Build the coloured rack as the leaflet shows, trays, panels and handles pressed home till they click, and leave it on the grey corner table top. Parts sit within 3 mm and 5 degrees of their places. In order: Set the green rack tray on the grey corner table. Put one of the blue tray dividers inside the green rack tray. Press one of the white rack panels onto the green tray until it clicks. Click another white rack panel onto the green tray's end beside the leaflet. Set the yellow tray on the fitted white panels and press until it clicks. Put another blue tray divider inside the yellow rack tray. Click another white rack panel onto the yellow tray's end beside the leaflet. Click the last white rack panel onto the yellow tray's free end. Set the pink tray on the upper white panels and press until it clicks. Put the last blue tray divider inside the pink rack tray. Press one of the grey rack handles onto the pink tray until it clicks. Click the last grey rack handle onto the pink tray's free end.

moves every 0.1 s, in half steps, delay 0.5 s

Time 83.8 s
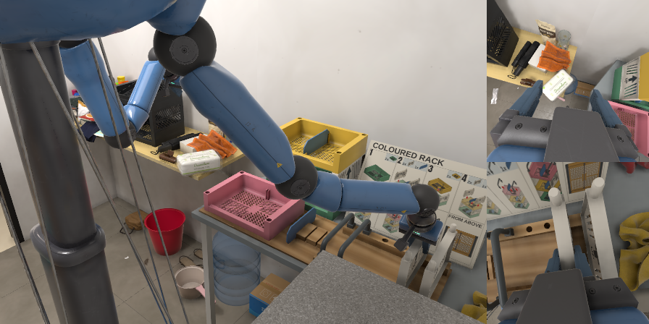C527 R620675473529588536577500436026e526603444 L446614631535576554584500446094e401616539

R489408545
R485416560
R483424572
R481430578500500500500
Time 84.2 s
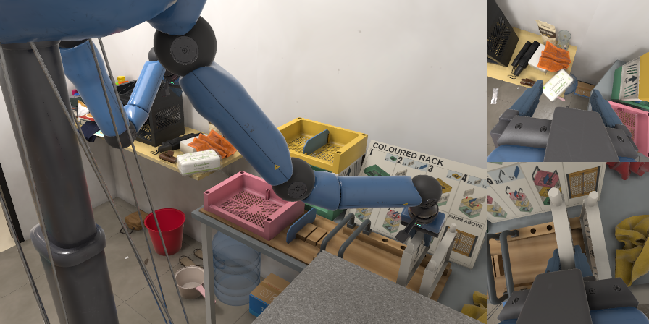C527 R620664473530588536577500436026e523605444 L446614631535576554584500446094e401616539

R480436582
R480438584
R480442584
R479444586
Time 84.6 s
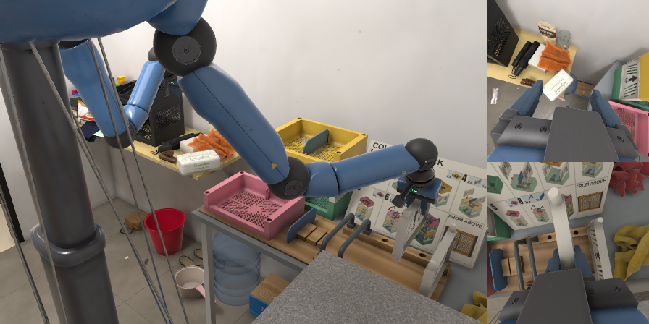C527 R617645486529589536577500436026e522605449 L446614631535576554584500446094e401616539

R481446588
R478448589
R478450589
R478450589
